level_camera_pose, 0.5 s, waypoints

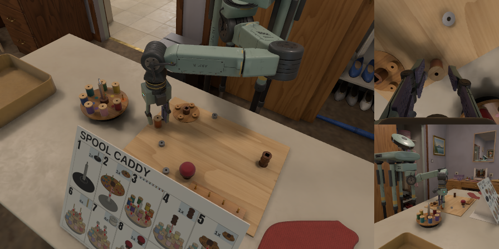R -71 657 634, 0 100 0, -90 0 -43, 43. Base. Camera 709, 4 73 68, 100 -5 0
R482664409500600500410500457043 B500500500

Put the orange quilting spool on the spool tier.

R482665409500600500410500457020
